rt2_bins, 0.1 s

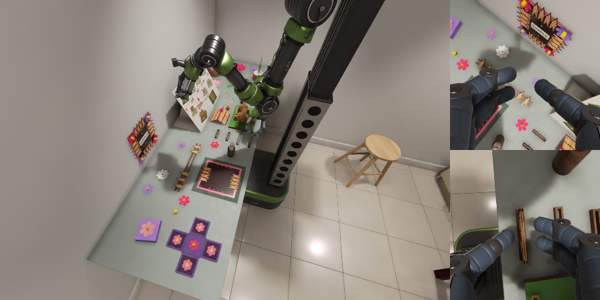R 162 203 92, 12 45 -88, 99 0 13, 20, tips 0 -19 146, 12 18 147, -12 18 147. L 482 399 420, 43 30 -85, 57 -82 0, 20, tips 0 19 145, 12 -18 147, -12 -18 147. Base. Camera 143 1017 935, 13 -60 -79, -96 -27 5

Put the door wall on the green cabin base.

0 128 128 124 128 128 128 214 128 128 128 128 128 128 128 128 128 128 128 128 128 128 128 215 128 128 128 128 128 128 128 128 128 128 128 128
